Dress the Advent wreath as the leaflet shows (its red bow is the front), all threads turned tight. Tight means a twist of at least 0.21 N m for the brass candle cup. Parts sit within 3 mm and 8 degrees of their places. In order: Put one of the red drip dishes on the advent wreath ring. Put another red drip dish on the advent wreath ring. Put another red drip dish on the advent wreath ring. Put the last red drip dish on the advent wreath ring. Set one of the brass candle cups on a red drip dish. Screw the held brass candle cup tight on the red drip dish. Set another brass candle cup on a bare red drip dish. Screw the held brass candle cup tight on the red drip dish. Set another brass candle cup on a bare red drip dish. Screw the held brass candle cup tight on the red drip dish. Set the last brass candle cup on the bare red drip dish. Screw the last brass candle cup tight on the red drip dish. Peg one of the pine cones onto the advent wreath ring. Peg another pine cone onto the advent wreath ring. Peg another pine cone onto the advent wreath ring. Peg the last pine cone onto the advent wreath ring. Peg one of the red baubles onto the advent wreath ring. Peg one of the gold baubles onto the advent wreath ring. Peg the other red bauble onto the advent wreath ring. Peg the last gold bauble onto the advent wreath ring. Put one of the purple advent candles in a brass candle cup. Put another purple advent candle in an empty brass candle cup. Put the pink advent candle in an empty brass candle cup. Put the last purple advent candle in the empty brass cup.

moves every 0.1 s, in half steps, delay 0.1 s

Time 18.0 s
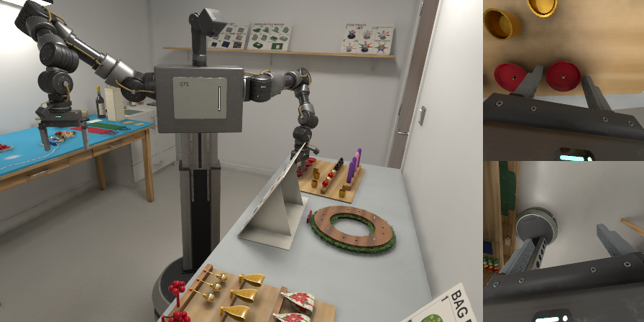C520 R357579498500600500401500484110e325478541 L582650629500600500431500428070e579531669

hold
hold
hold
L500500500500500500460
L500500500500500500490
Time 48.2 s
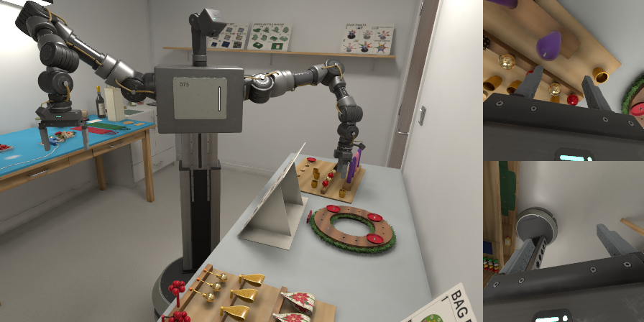C520 R357579498500600500401500484110e325479541 L626635596500600500494500400070e609518629

L484498616500480500500
L484500616500480500500
L484500619500480500500
L484498619500480500500e456484555
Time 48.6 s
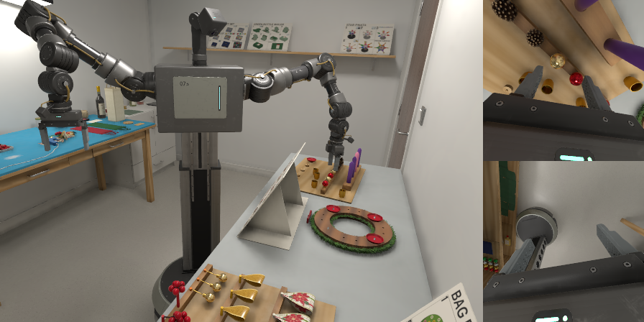C520 R357579498500600500401500484110e325478541 L622635619500600500508500400070e601512642

L484498616500480500500e454490556
L484500616500480500500e455494553
L484500619500480500500e455498551
L484500619500482500500e454498546
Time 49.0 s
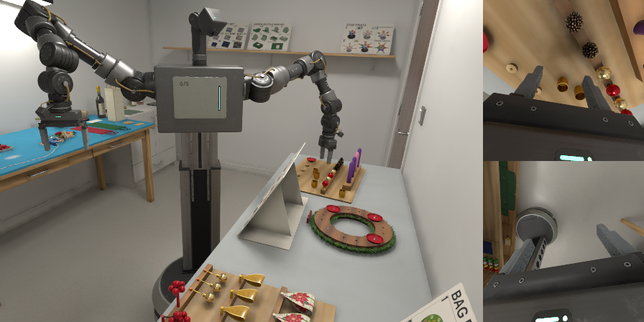C520 R357579498500600500401500484110e325478541 L619635643500600500522500403070e592510653

L484500619500480500500e456506545
L484500616500480500500e458508541
L484504616501480502500e461516539
L484512613500482500500
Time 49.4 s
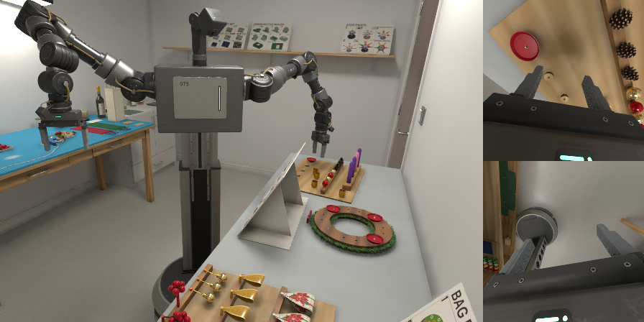C520 R357579498500600500401500484110e325478541 L615635667500600499535499406070e583511662

L488524598502482499500
L491538569502484499500
L495538534501490502500
L498522511
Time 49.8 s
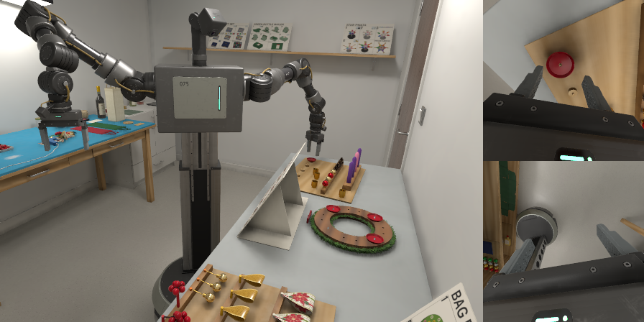C520 R357579498500600500401500484110e325478541 L613641685500600499546499411070e577518668

hold
L500500500502500499500
hold
hold
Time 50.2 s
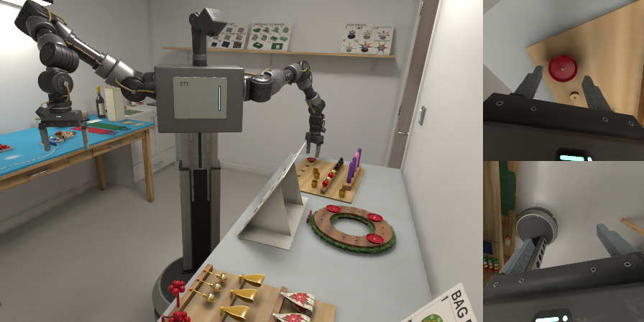C520 R357579497500600500401500484110e325478541 L613642685500600500547500412070e578521669

L500514500e492518509
L499528498e490534513
L499532498e493538510
L498526501e495528506
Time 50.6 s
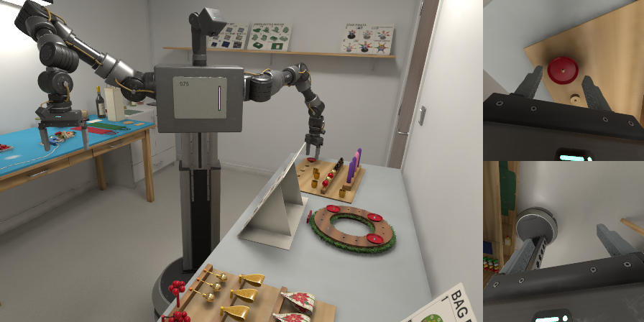C520 R357579498500600500401500484110e325478541 L613646685500600500547500412070e576525670

L498520501e496522505
Re500500500 L500516500e495520504
hold
hold
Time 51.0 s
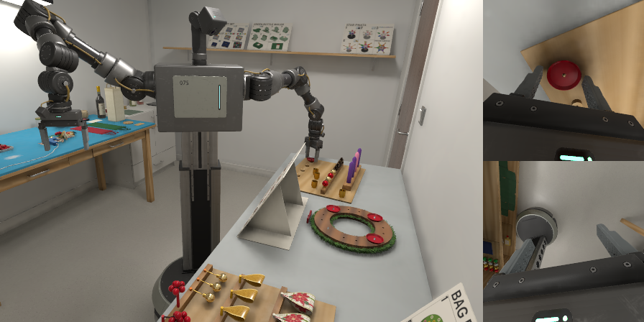C520 R357580498500600500401500484110e325478540 L613650685500600500547500412070e575530671

L500498503
L500502500500500500460
L500500500500500500460
L500500500500500500460
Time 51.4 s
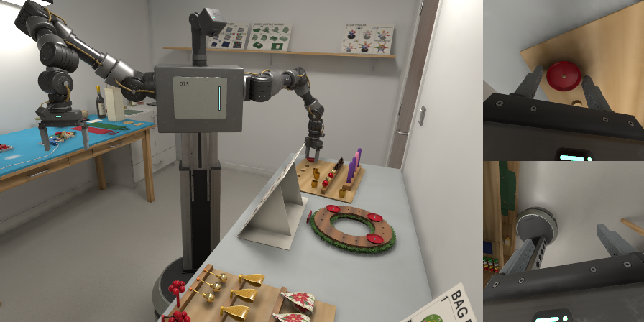C520 R357579498500600500401500484110e325478541 L613650685500600500547500412070e575530672

L500500500500500500460
L499500498500500500490
L500500500500500500490
L500500500500500500490
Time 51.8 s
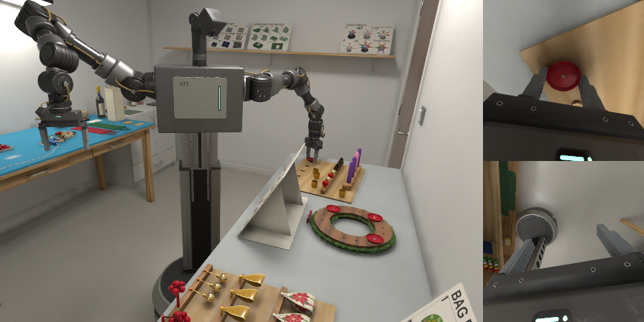C520 R357579498500600500401500484110e325478541 L613650685500600500547500412055e575530672

hold
hold
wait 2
L499470496
L498440484
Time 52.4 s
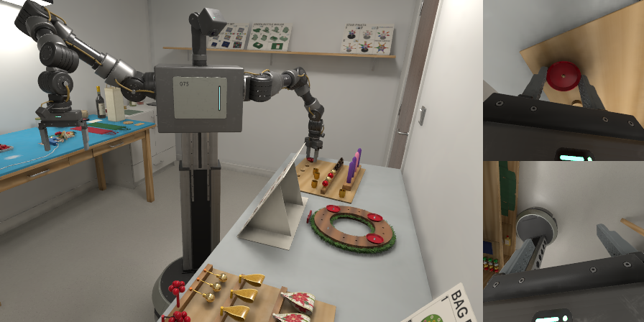C520 R357579498500600500401500484110e325478541 L613650685500600500547500412055e575530672

L492424456
L487432422
L485448399
L485468389
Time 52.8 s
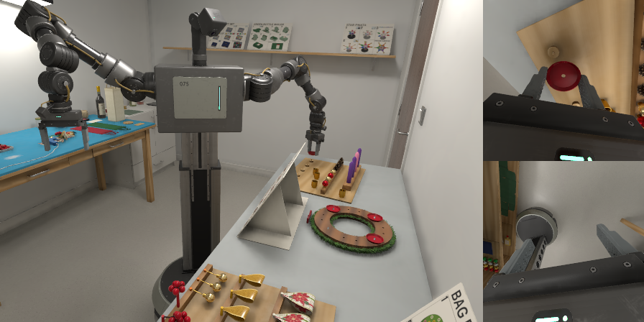C520 R357579498500600500401500484110e325478541 L611636674500600501547501412055e574517671

L484484385
L483494383
L483498383e529500479
L482500381
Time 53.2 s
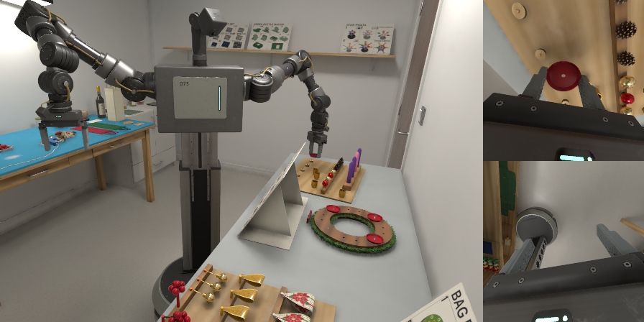C520 R357579498500600500401500484110e325478541 L608633651500600500547500412055e577510666

L482500379
L482500381
L483500383
L485500382e558522447
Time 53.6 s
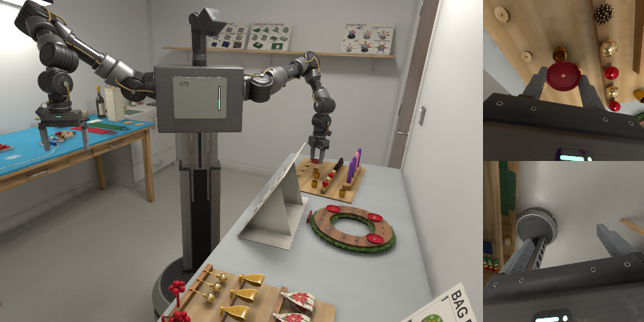C520 R357579498500600500401500484110e325478541 L604632627500600500547500412055e586511659

L483500383e561528438
L483500383e562530429
L483500383e564530418
L484500380e560538413
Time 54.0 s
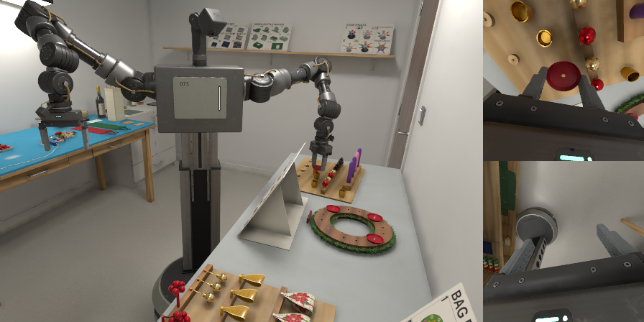C520 R357579498500600500401500484110e325478541 L601632603500600500547500412055e598516647

L482500379
L482502381
L482500384
L482500381
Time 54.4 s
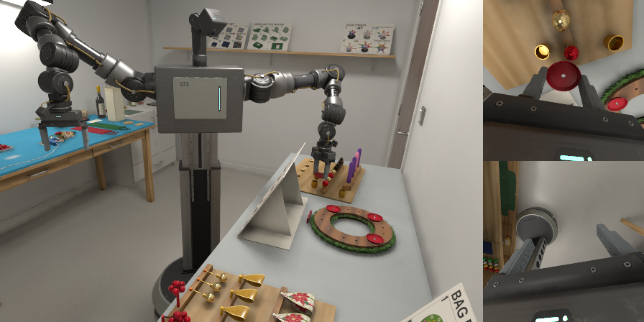C520 R357579498500600500401500484110e325479541 L597632576500600500547500412055e612527623

L483500383
L483500383
L484500380
L484500380
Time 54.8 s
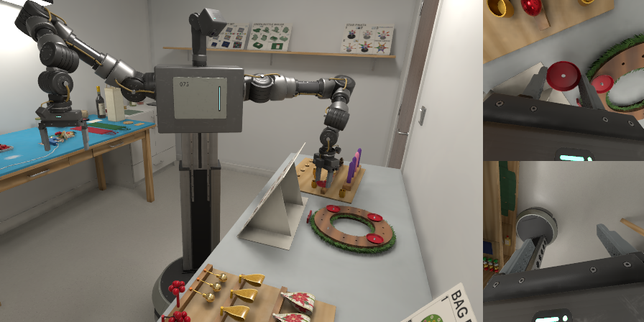C520 R357579498500600500401500484110e325479541 L594632555500600500547500412055e617535607

L482500381e500538386
L482500381e493530386
L483498383e486524391
L482500384e480514388
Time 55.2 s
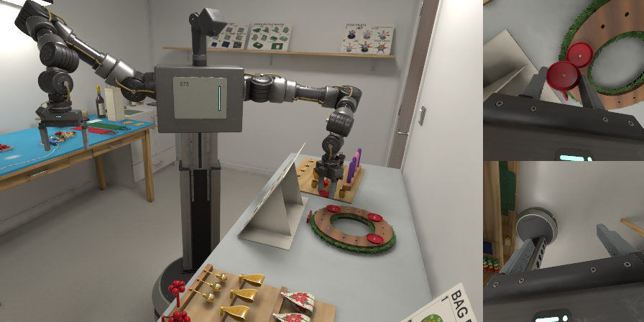C520 R357579498500600500401500484110e325478541 L591633531500600500547501412055e617543584

L480502383e474496387
L482506381e466486383
L484514385e460492393
L486524394
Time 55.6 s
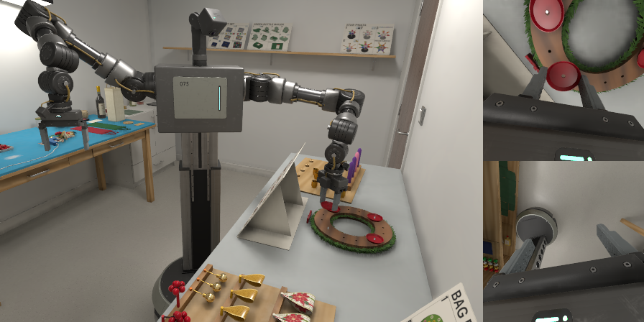C520 R357579498500600500401500484110e325478541 L587633507500600501547501412055e612544561

L491540427
L495552464
L500540493
hold
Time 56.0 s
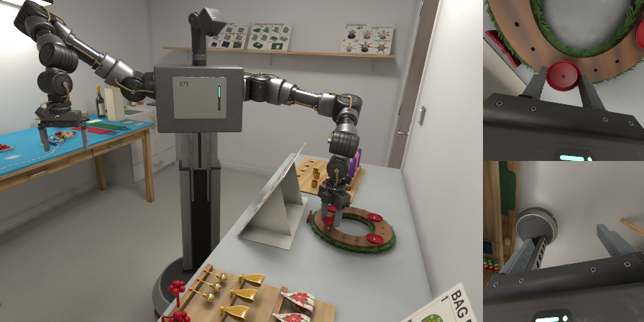C520 R357580497500600500401500484110e325478541 L586642494500600501547501412055e604547546

hold
hold
L500500500
L499504498
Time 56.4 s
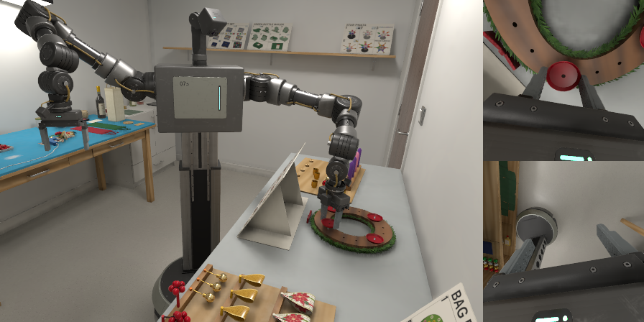C520 R357579498500600500401500484110e325478541 L586642494500600500547500412055e604548546

L497512500
L497518500
L498520501
L500518500
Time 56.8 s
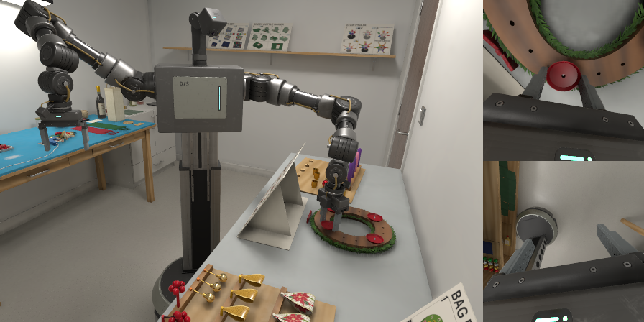C520 R357579498500600500401500484110e325478541 L585645494500600500547500412055e604549545

L500514500
L500510500
hold
hold
